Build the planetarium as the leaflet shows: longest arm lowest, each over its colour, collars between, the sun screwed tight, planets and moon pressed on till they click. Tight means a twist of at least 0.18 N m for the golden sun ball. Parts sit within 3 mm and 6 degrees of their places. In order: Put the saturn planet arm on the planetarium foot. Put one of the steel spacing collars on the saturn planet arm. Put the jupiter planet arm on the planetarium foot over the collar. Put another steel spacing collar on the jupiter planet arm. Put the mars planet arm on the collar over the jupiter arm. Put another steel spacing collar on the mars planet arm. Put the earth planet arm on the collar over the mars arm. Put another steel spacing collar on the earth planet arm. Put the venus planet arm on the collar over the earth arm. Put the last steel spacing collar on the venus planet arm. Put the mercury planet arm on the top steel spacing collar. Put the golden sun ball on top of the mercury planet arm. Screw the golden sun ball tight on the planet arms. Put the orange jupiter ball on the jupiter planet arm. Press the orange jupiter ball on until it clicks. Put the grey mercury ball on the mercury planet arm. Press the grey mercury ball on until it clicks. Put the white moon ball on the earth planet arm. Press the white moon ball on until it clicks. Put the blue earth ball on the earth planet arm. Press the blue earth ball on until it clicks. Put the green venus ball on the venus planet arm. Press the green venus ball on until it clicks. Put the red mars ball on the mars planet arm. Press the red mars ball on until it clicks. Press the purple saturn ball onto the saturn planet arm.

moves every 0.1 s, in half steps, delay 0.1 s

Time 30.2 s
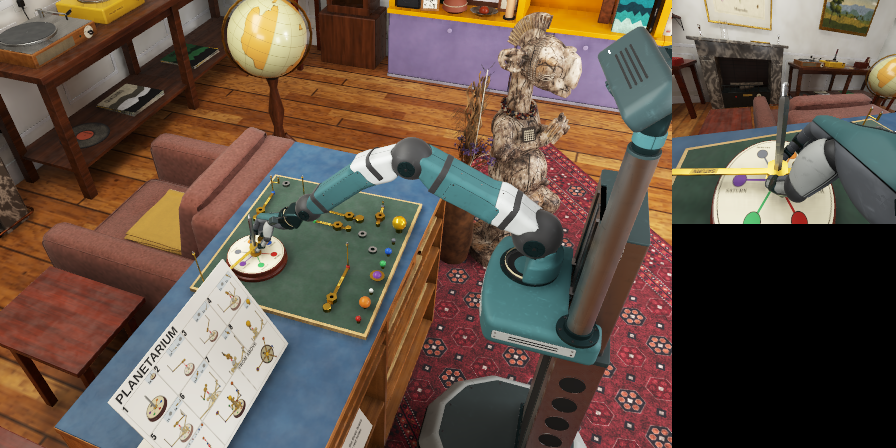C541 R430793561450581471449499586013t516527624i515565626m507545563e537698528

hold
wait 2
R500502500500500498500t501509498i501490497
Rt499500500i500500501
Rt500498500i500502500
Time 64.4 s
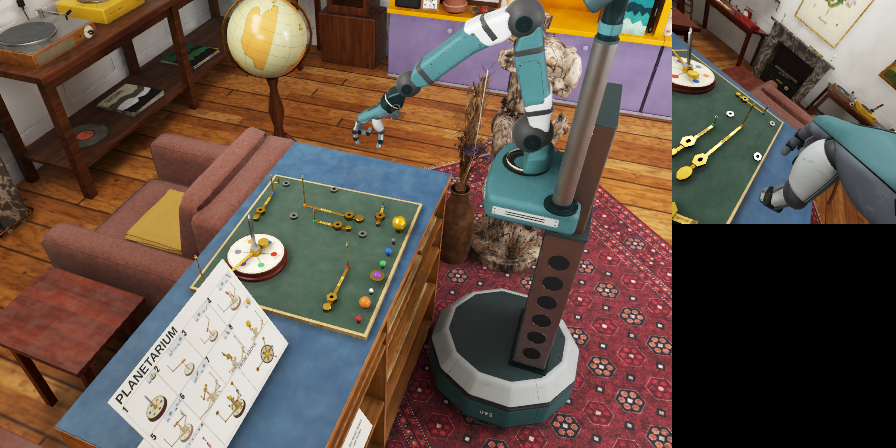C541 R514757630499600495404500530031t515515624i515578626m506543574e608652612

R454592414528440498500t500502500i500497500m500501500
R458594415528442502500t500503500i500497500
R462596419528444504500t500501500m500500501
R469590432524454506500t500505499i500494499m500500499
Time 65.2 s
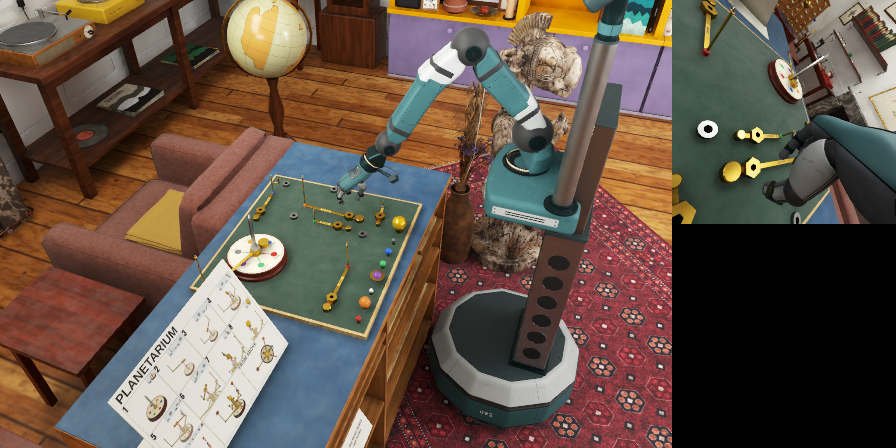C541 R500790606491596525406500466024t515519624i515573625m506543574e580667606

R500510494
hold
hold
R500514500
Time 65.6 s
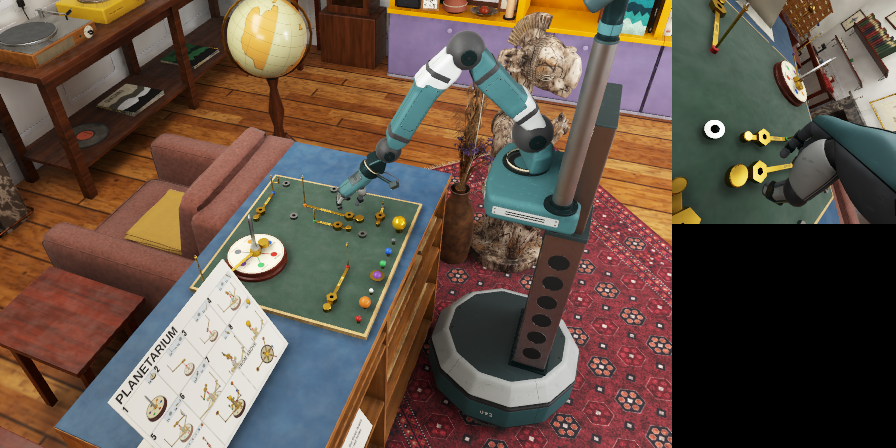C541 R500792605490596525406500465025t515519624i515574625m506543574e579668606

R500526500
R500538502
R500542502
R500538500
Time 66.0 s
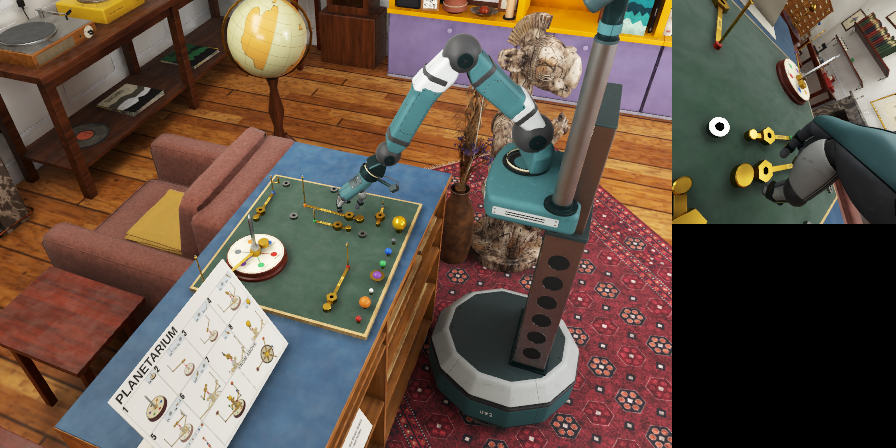C541 R500797605491596525406500465025t515519624i515575625m506544574e575672606

R498528500t500505500i500495500
R500516500
R500508500t500505500i500495500
Rt500504500i500495500
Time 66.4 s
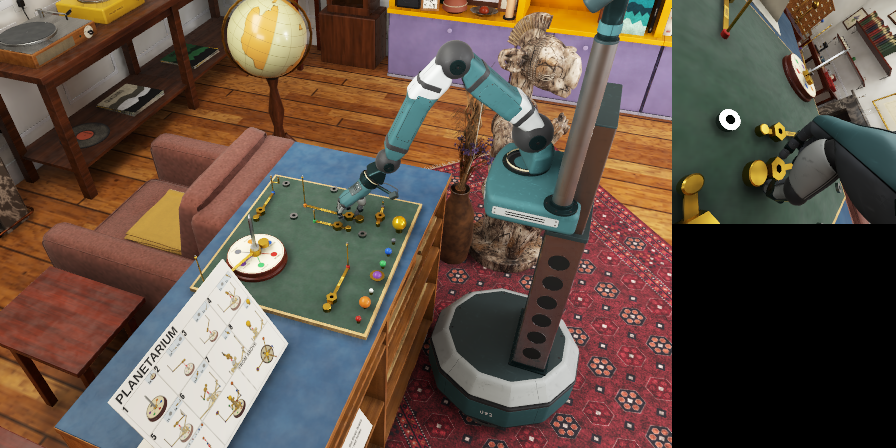C541 R500802605490596525406500465019t515523624i515571625m506543574e572674606

R500504500t500504500i500495500
R500504500i500495500
Rt499500500i500498500
Rt500507498i501492498m500500498
Rt501515496i502485495m500500497
Rt502519494i503481493m500500497
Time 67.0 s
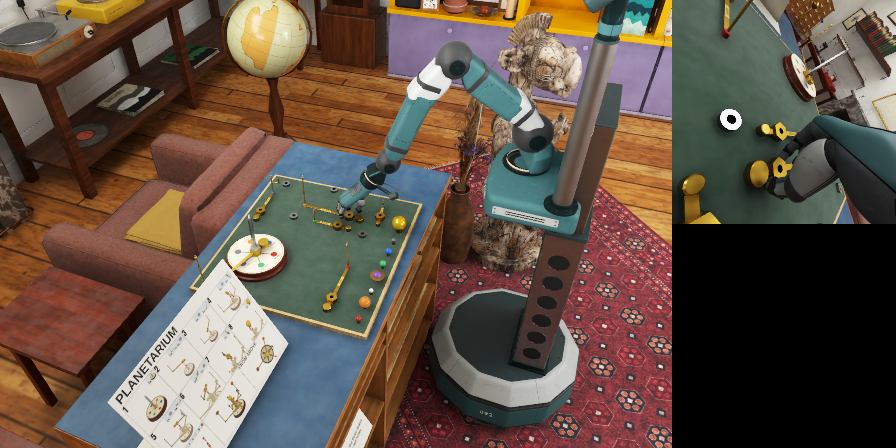C541 R500802605490596525406500465014t515526624i515566626m507544574e572674606

Rm500500497
R500492500t502519494i502482494m500500497
R500476500t502519495m500500497
R494454494498502500500m500500497
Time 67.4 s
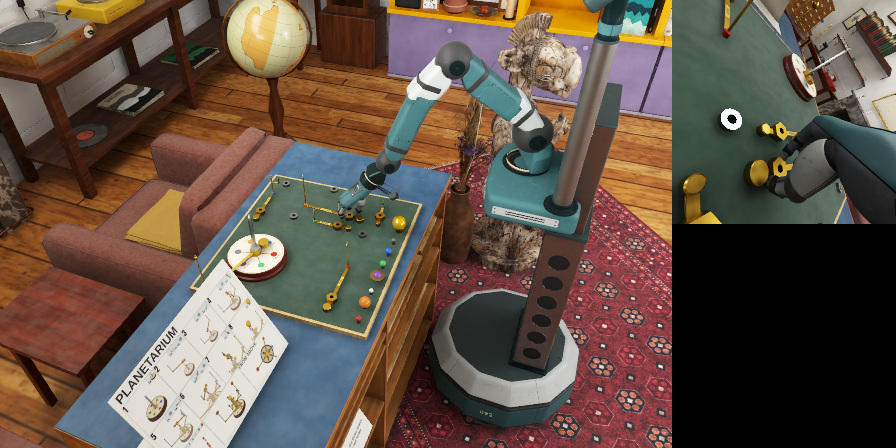C541 R500802605490596525406500465013t515527624i516565625m507544570e573674606

R487432483492506497500
R476420472486514495500m500500497
R469420462480518493500
R461426453476524492500i503481494m500500497
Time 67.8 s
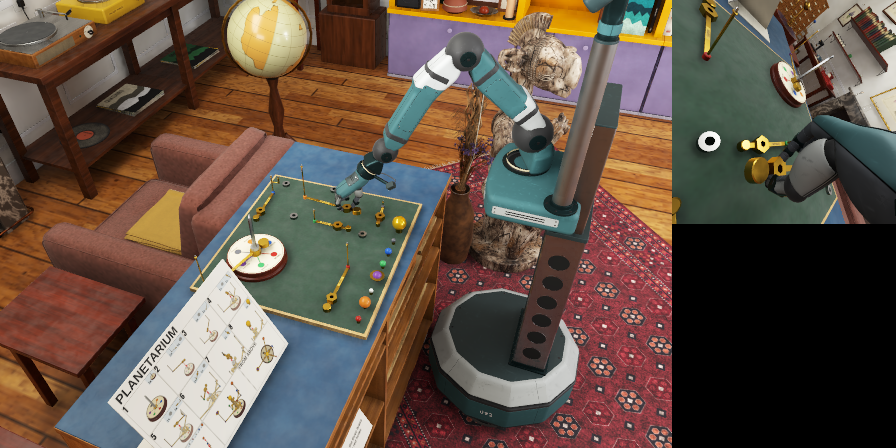C541 R497787601494598519404500471012t516527624i515565625m507544566e581666604

R455432451472528494500
R452440446470532496500
R448446444468534498500m500501498
R444458440466538500500
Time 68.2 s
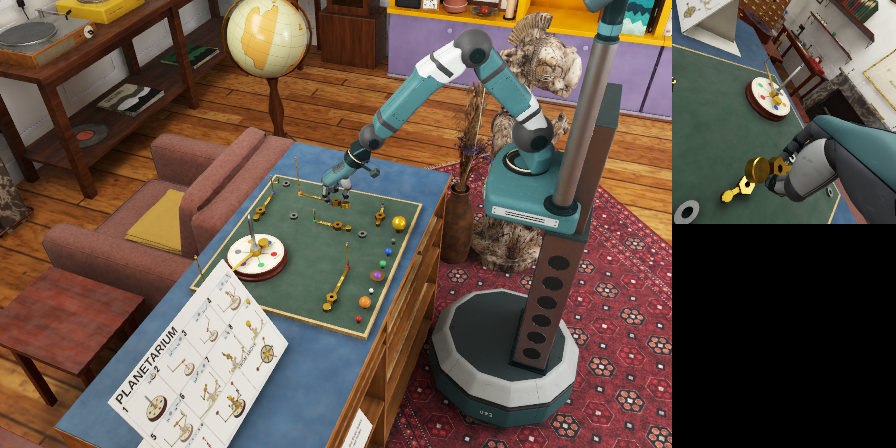C541 R488774590500600500400500492012t516528624i515566625m507544564e582665602

R440474438462540503500
R442498438460540505500
R444522438459538507500
R454540447463532509500
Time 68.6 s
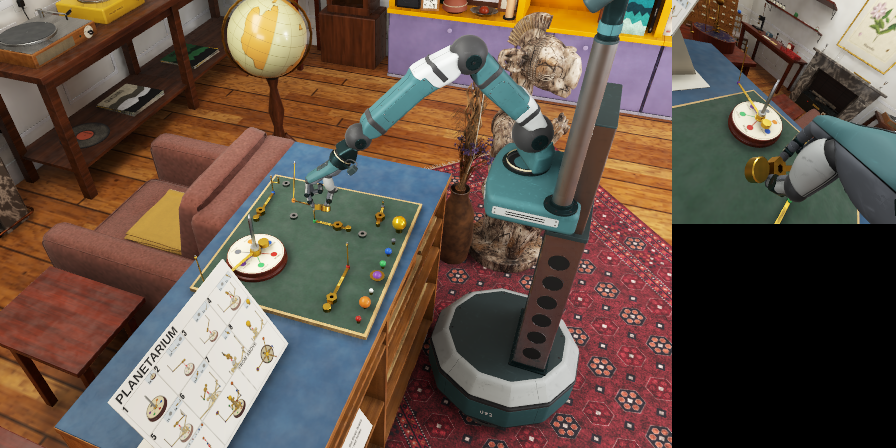C541 R477769578496597477401500516013t516528624i515566625m507545563e579669599

R465548457471524510500
R480548472481516509500
R491546487490508505500
R495544488496500502500
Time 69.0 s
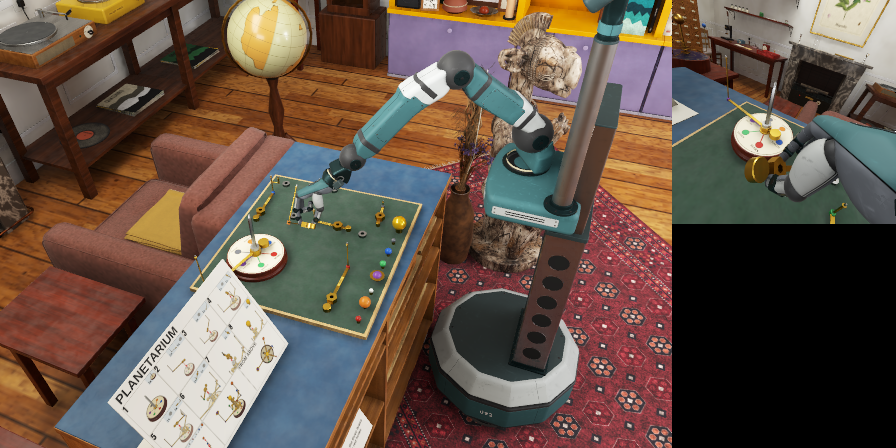C541 R468779567485589458406500535013t516528624i515566625m507545563e570678595

R492542475500496502500t500518495
R490548465500494500500
R489552463500494500500
R490556469
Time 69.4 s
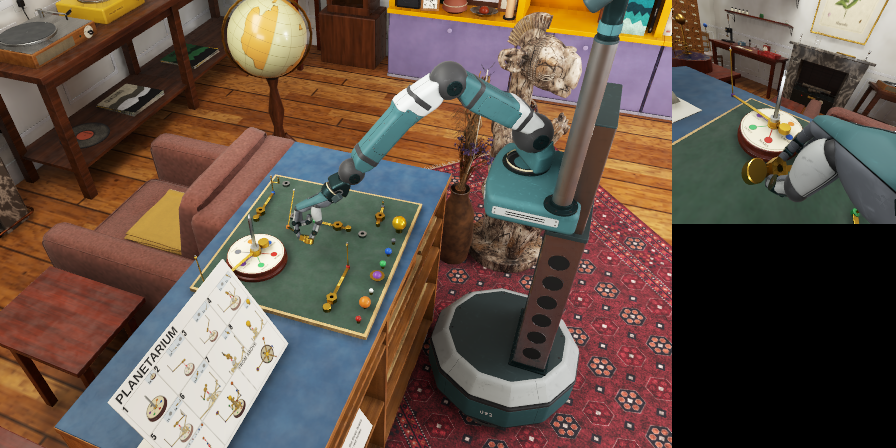C541 R467788562486589457405500532013t515527624i515565625m507545563e565685592

R494560473500496502500
R495558480
R497548488500498500500
R500534494
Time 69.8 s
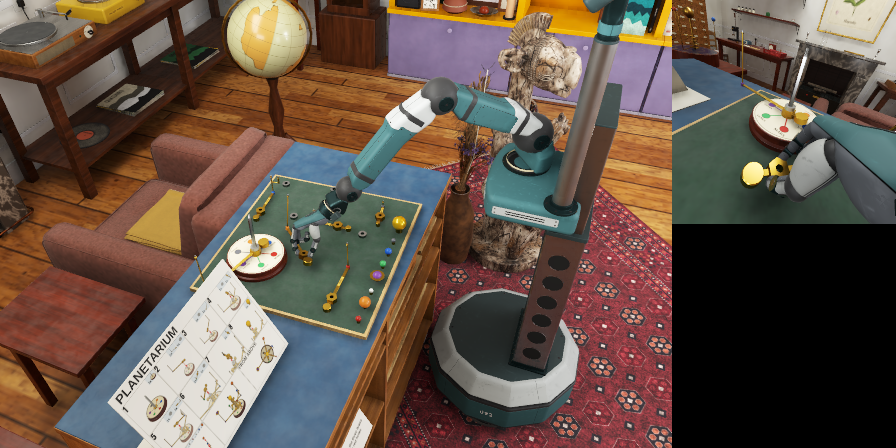C541 R465800557486589457405500530013t514527624i515565625m507545563e560694589

hold
hold
R500504498
hold
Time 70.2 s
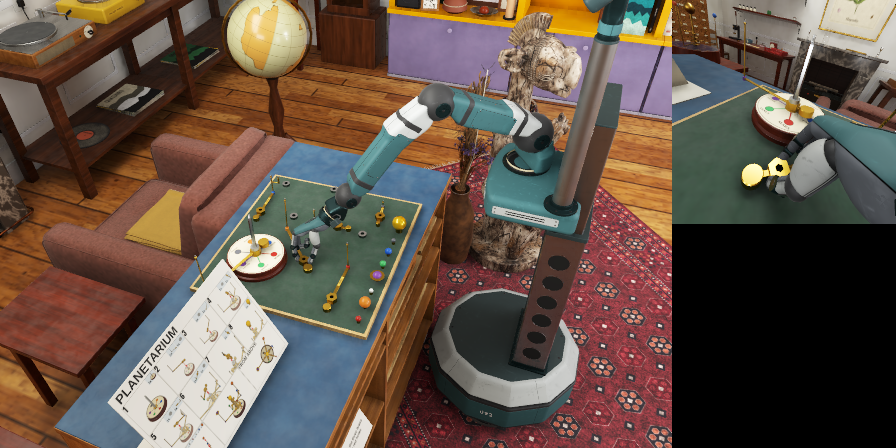C541 R465802557487589457404500530012t514527624i515565625m507545563e560695589

hold
Rt501510498i502491498
R500502500t500499500i500499500
Rt500498500i500502500
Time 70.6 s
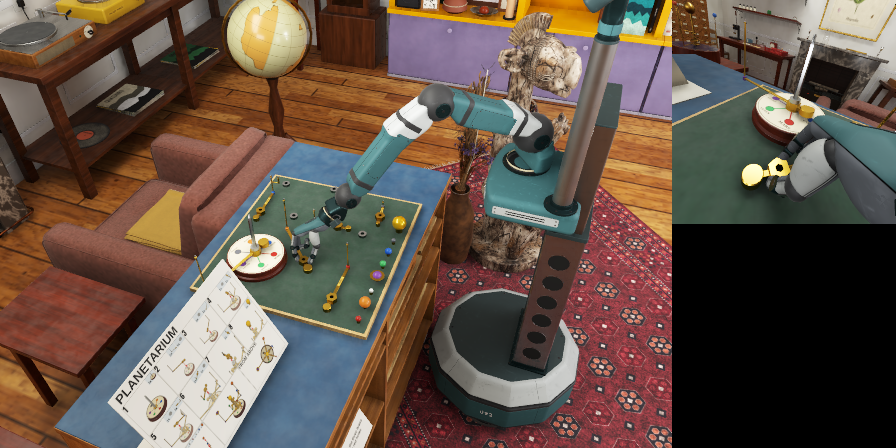C541 R465802557487589457404500530013t514527624i515565625m507545563e560695589

Rt500496500i500504500
Rt500492500i500509500m500499503
Rt501492500i500509500m500499507
Rt501495500i500506500m500499509
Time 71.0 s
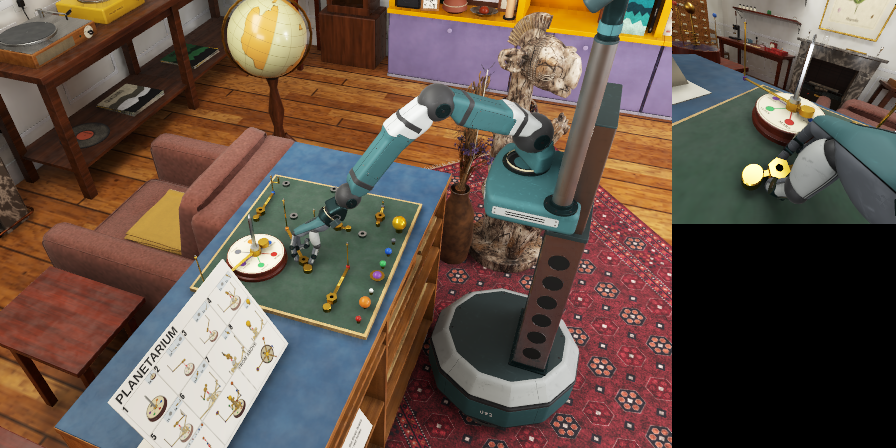C541 R465802556487589457404500530022t514521624i515572626m507544564e560695589

hold
R500502500498502502500m499500505
R502502502492506503500
R504502504486512505500
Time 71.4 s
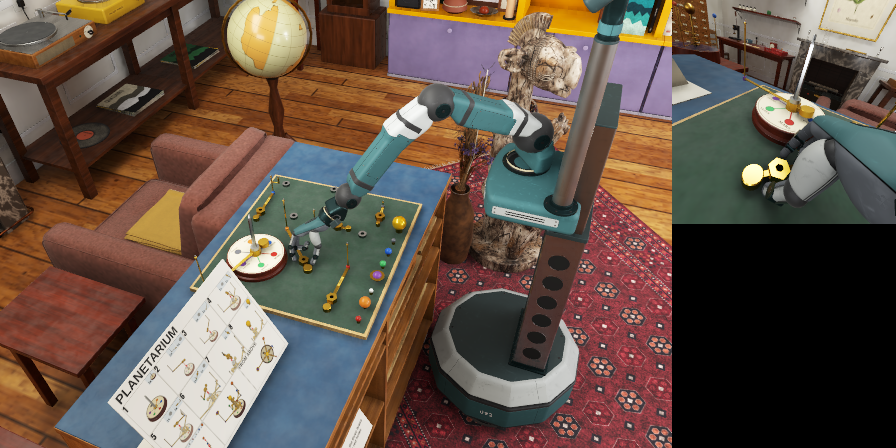C541 R465802556486589456405500530027t515518624i515576625m506543573e560695589

R504500504484514505500m500500501
R504502504486512505500t500505500i500495500
R502504502490508503500
Ri500495500
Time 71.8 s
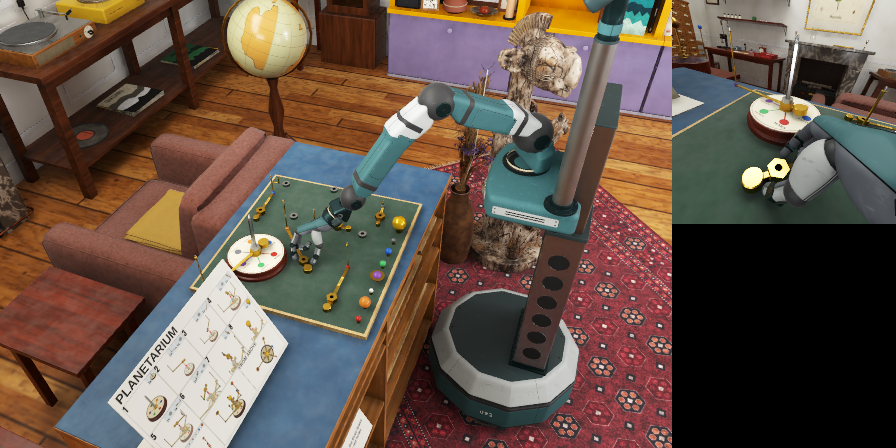C541 R465802557479584449408500538026t515519624i515575625m506543574e560695589

R500506500t500504500i500495500
Rt500504500i500495500
Ri500495500
Rt500504500i500494500
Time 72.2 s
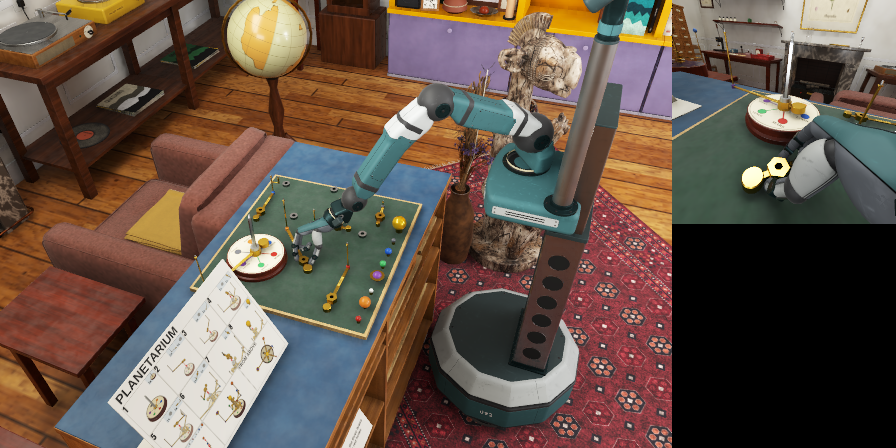C541 R465803557478582448408500540016t515525624i515568626m506543574e560695589

Rt500504500i500499500
R500502500t500501500i500497499
Rt501507498i501490497m500500499
Rt501514496i502483495m500500497
Rt502519494i503479493
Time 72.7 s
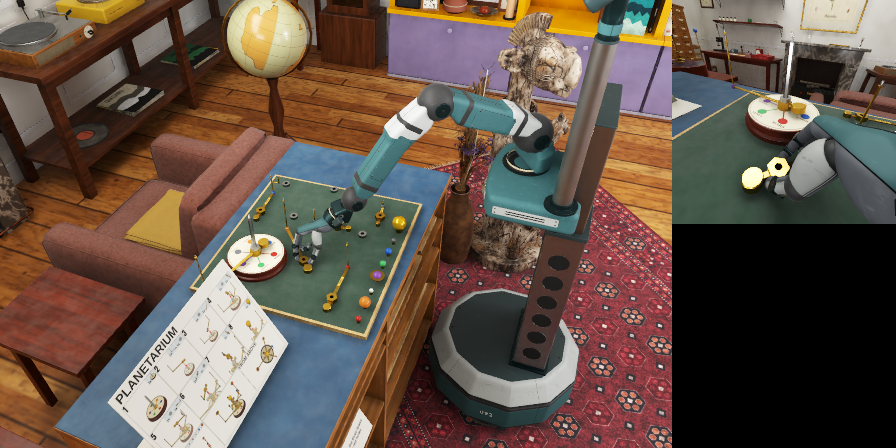C541 R465803557478582448408500540014t515526624i515567625m506543574e560695589

Ri503481494m500500497
Rt502519494i503481494m500500497
Rm500500497
Rm500500497
R500498500
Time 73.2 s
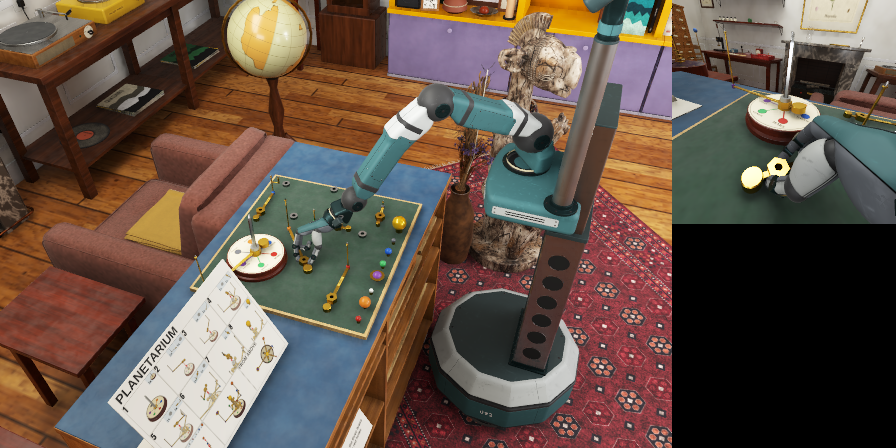C541 R465803557478583448408500540012t515527624i515565625m506543569e560695589

R500486500m500500497
R500468500
R498448502
R494434502m500501497
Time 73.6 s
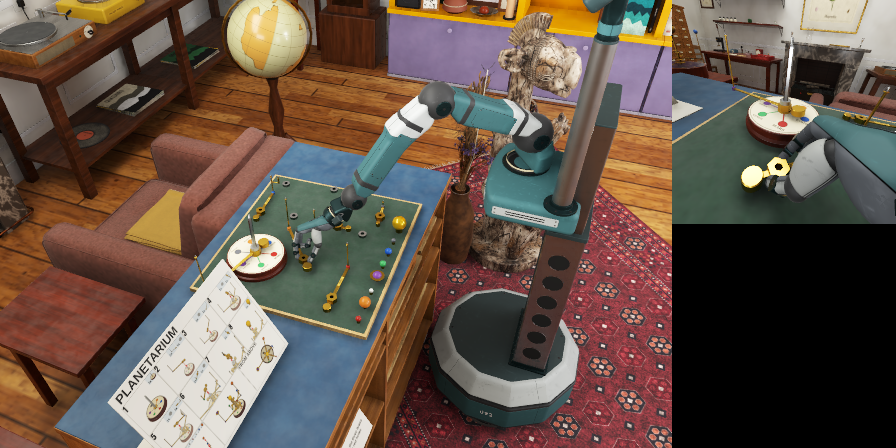C541 R465799557478582448408500540012t515527624i515565625m506543566e562691589

R486422505502500500500
R473414506
R466410506502500498500
R462412505502500498500
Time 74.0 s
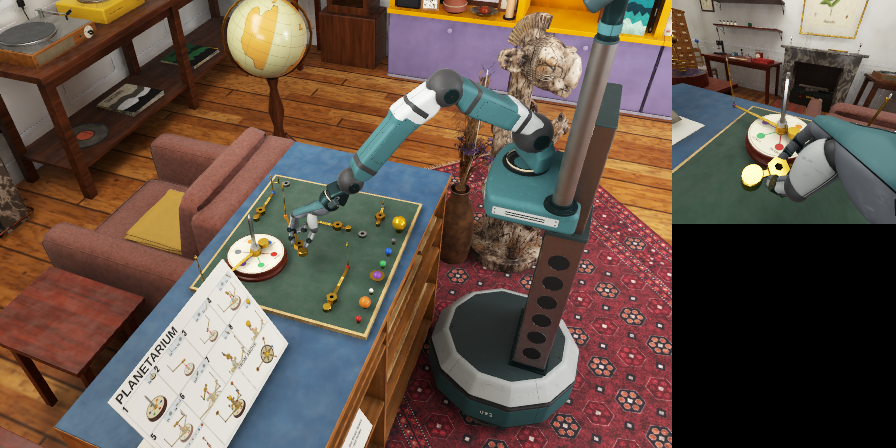C541 R461782558478583449408500540012t516527624i515565625m506544563e566684591

R460412505504500500500
R457414507
R453414507502500500500
R447420506
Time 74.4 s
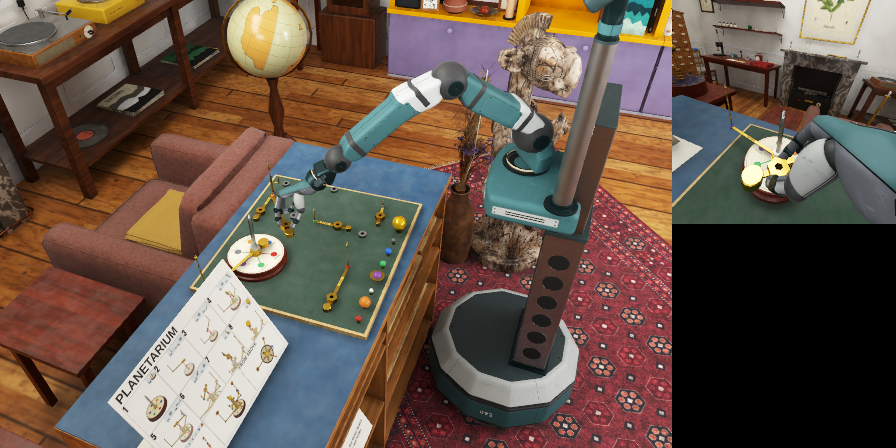C541 R453764559478584450408500540012t516527624i515565625m506544563e568681593

R435434507502502500500
R425450509502502500500
R423482511
R429508509500502500500
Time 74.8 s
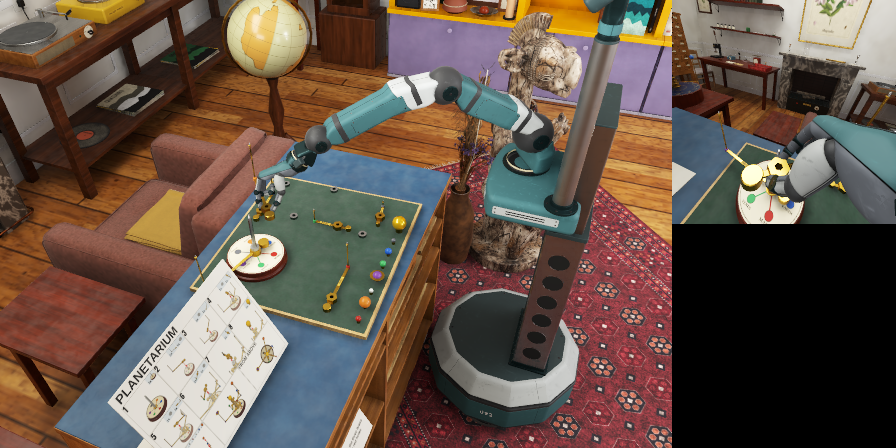C541 R441752560479585452409500541012t516527624i515565625m506544563e564687593

R449524506
R470524506500502502500
R488514503
hold
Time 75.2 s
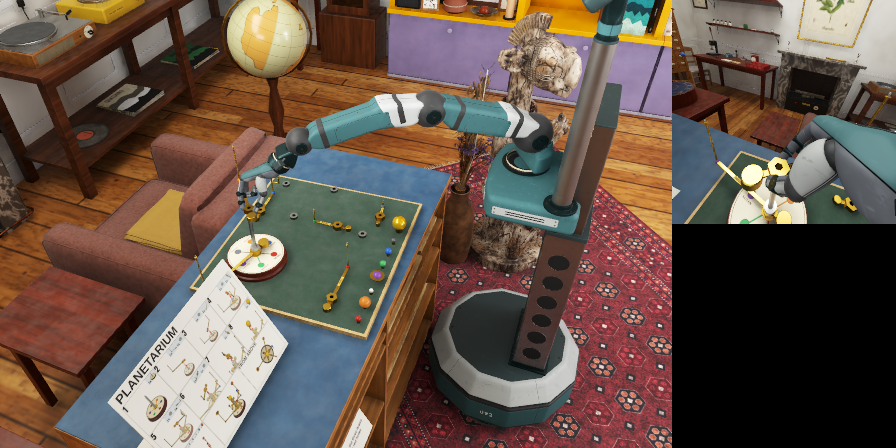C541 R430755561479585452409500542012t516527624i515565625m506544563e556703593

hold
hold
Rt500518495m500501500
hold
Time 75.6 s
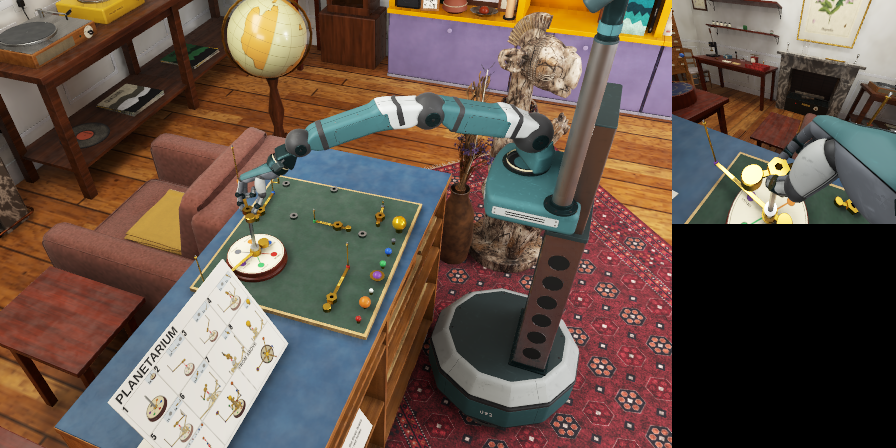C541 R430756561478585452409500542012t516527624i515565625m506544563e555704593

R500500502
hold
R502500502
R502500502
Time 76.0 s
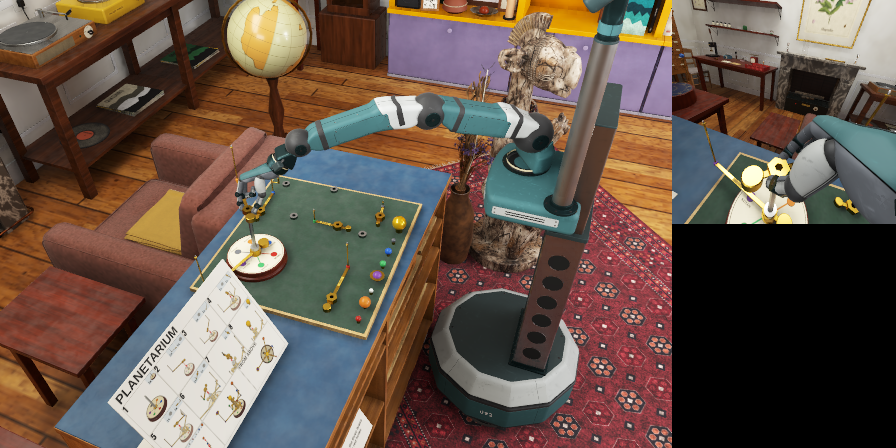C541 R429756561478585452409500542013t515527624i515565625m506545563e555704593

hold
hold
R500506500504496498500
R498510500508494497500
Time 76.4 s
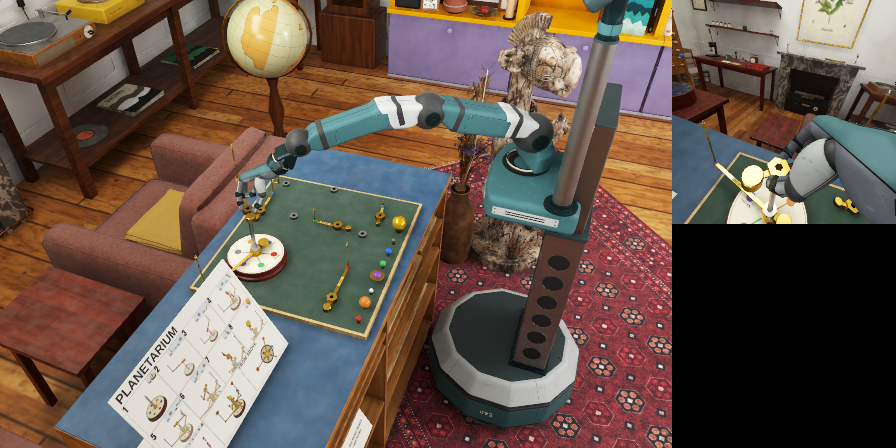C541 R430756561478585453409500541013t515527624i515565625m506545563e555704593

R498518500
R500520500
R502524500
R502524502
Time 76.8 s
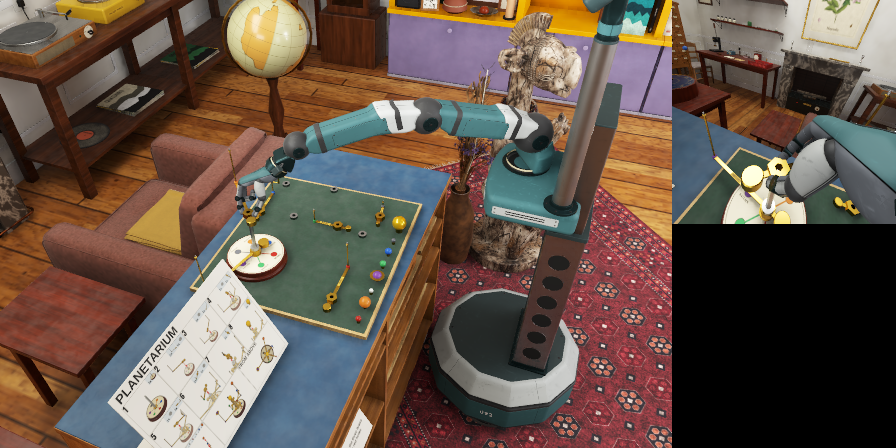C541 R429759561481587454408500539013t515527624i515565625m506545563e554707592

R500526502
R500528502
R502540500
R502554502
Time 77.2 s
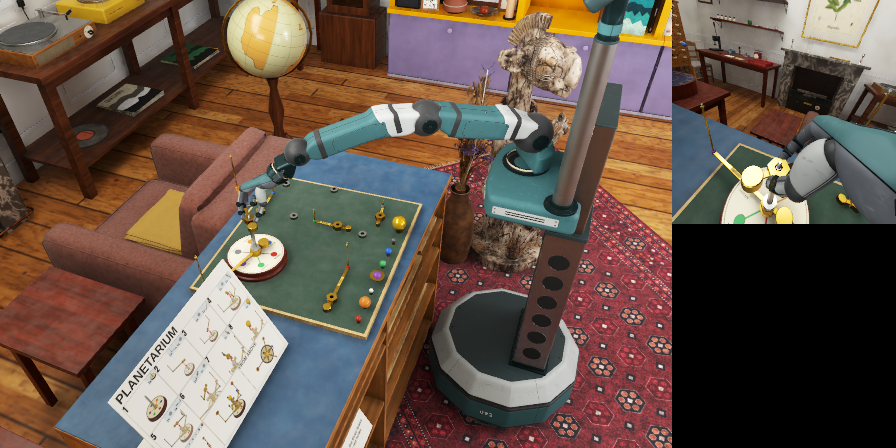C541 R429766561480587454408500539013t515527624i515565625m506545563e553709592

R500564502502500500500
R500566502
R500566502
R502564502500500500500
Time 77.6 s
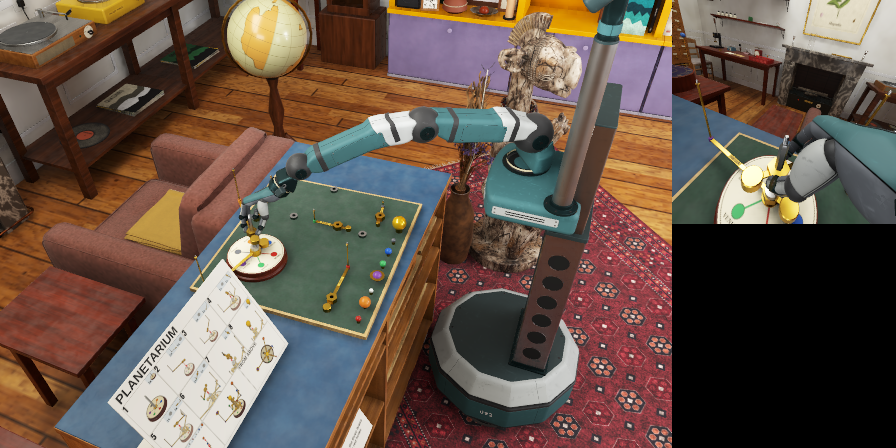C541 R429778561481587455408500539013t515527624i515565625m506545563e552714592

R500554502
R500540502
R500522502
hold
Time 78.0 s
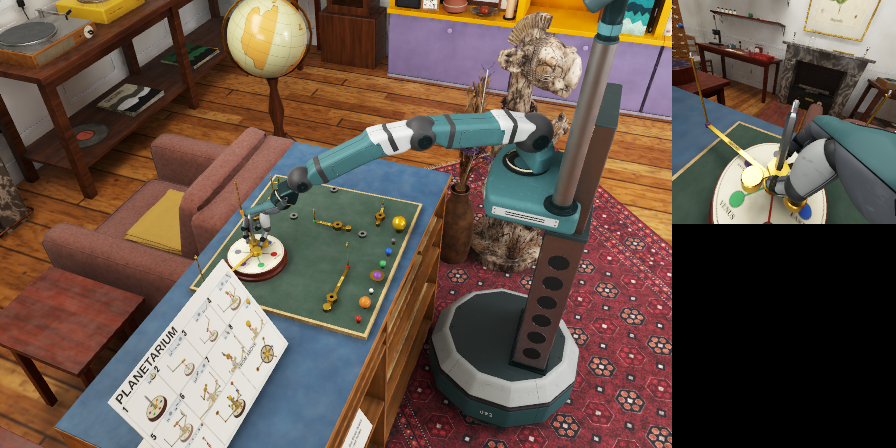C541 R429788561481587455408500539013t515527624i515565625m506545563e551721592

hold
Rt501515496i502485496
Rt500505499i501495499
R500500500t500499500i500501500
Rt500497500i500503500
Rt500495500i500505500
hold
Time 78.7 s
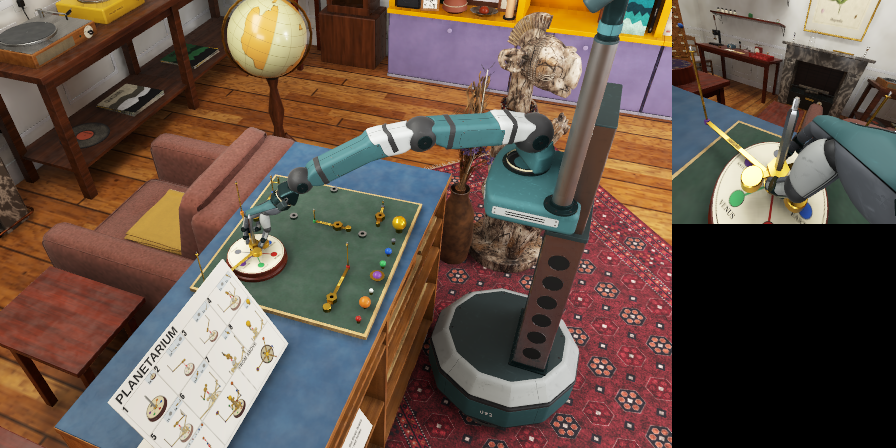C541 R429788561481587455408500539017t515524624i515568626m506545563e551721592

Rt500498500i500503500m500499502
R500500502m500499505
R502490500i500501500m500500506
R502482502m500500506
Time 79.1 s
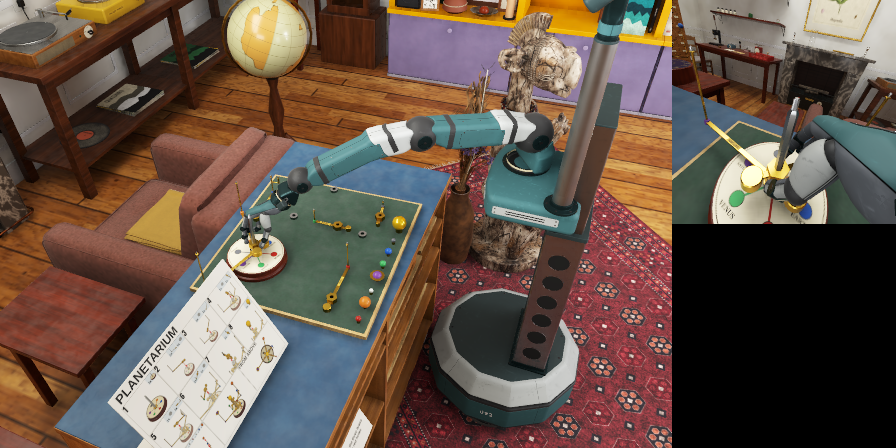C541 R429788561481587455408500539021t515522624i515571626m506544566e551720592

R502482504m500500506
R503488508m500499504
Rm500499504
Rm500500502
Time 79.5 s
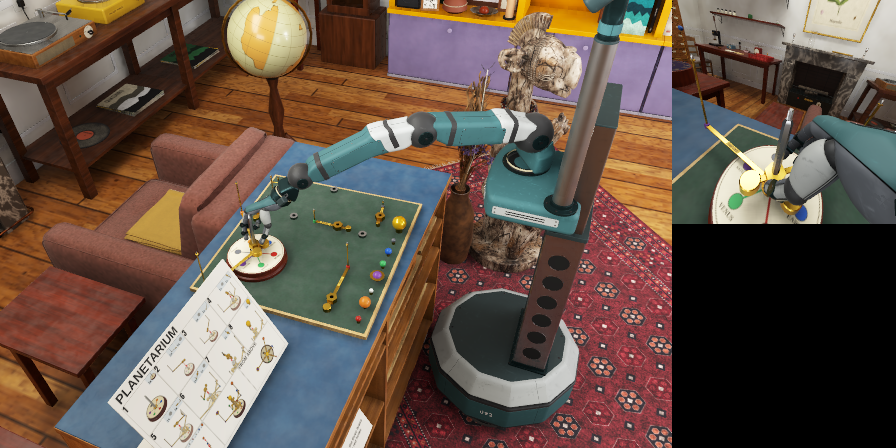C541 R430784562480587455408500539021t515522624i515572626m506544572e552717592

R502502502500500498500m500500501
R500502502
hold
hold
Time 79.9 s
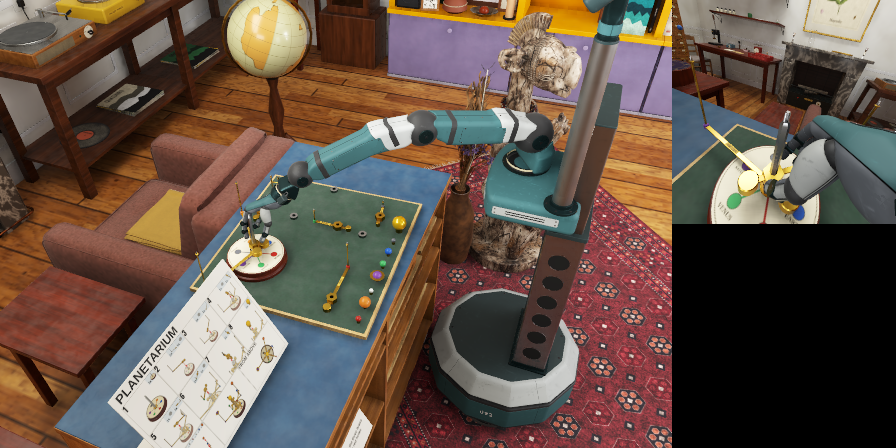C541 R430784563481587455408500539021t515522624i515572626m506544574e552717592

hold
Rt500496501i499505501
Rt500486502i499516502
Rt500475501i500525500
Rt501473499i501525498
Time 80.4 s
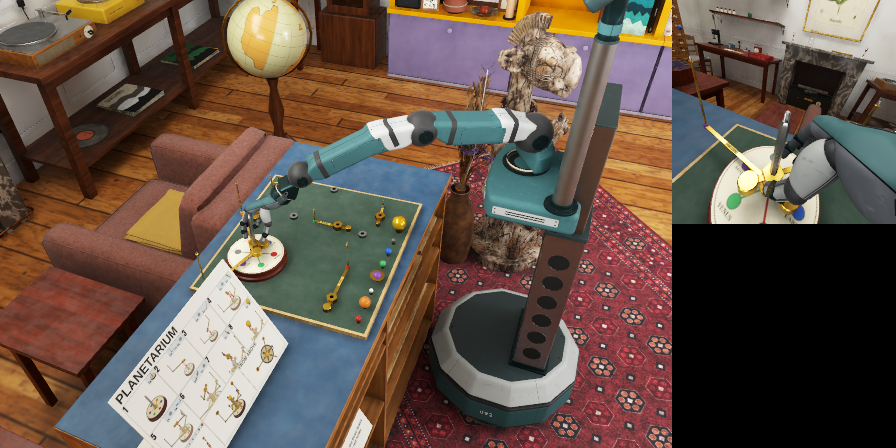C541 R430784563481587455408500539028t515517625i514578627m506544574e552717592

Rt501479497i501519496
hold
hold
hold
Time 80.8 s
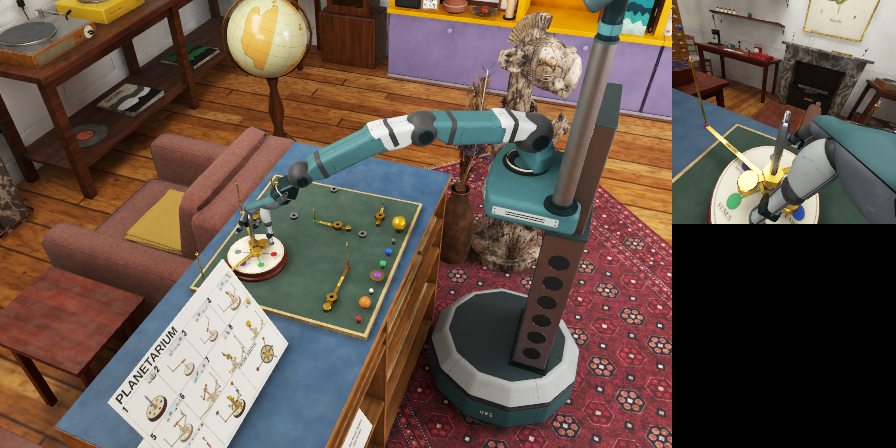C541 R430784563481587455408500539068t515490624i515603625m506544574e552717592

R509492515500502500500t500504501i500494501
R520480533500504500500t500511501i500488501
R534462561500508500500t500514501i500489500
R544450581500510500500t500512498
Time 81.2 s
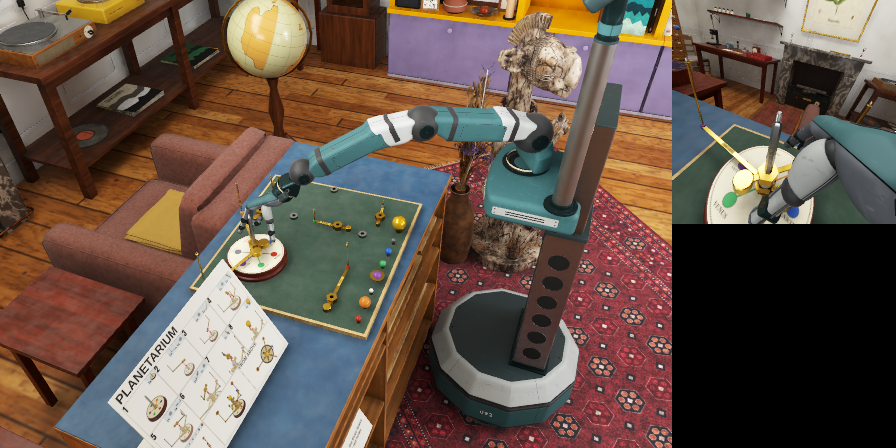C541 R432781567480587455409500541058t516496625i515593627m506544574e554706595

R547440594500512500500t500510493i500494490
R549438600500514500500t500511486i501489483
R544444607500516500500t500511484i501489483
R538456611498518498500t501511488i501491490
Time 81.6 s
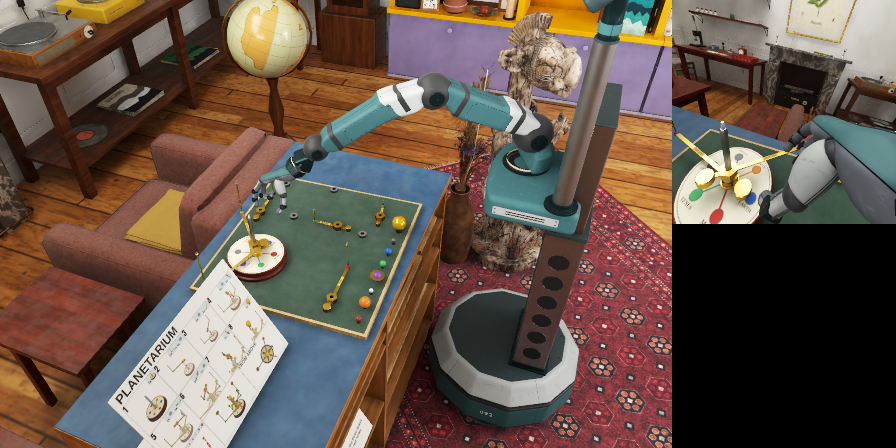C541 R442769586475587457413499549036t516511615i516580614m506544574e563687603

R530478618498520498500t499501498i499500499
R521500624498520500500t500504498i500496498m500500499
R513526625500520500500t500504498i500496499m500500501
R505544621498520500500t501506497i501494498m500500499
